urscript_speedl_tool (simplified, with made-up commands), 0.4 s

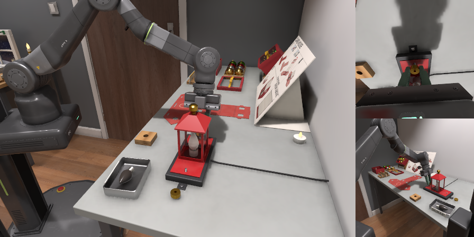R 60 395 656, -10 95 -30, 95 0 -31, 24. Base. Camera 451, -2 47 88, 100 4 0

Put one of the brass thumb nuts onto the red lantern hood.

speedl(in_tool([0.009, 0.000, 0.025, 0.00, 0.00, 0.00]), a=5)
rq_move(214)
set_base([0.000, 0.000, 0.000])
